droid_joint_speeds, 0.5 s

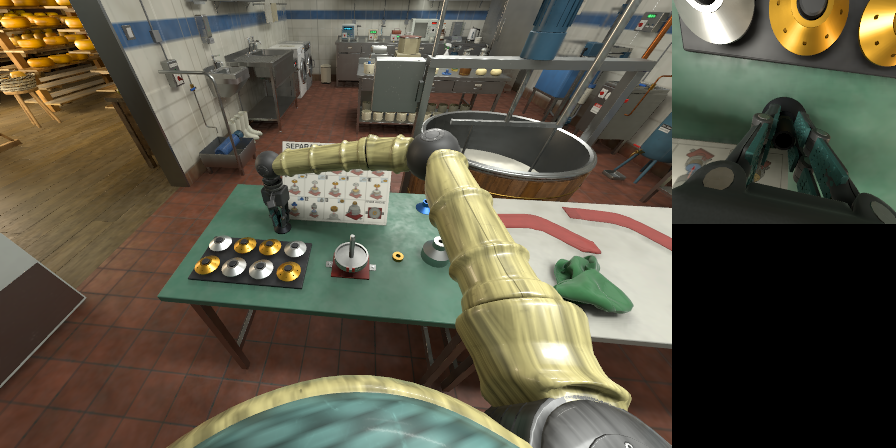R joints 97 22 71 81 100 76 -92, 848 -12 45, -1 0 -100, 52 85 -1, 22. Torso joints 598. Head -16 42. Camera 131 -24 652, 71 -20 -68, -28 -96 0

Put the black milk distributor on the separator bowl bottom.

[-0.01, 0.02, 0.04, 0.02, -0.02, 0.03, 0.06, 0.89, 0.002, 0.00, 0.00]
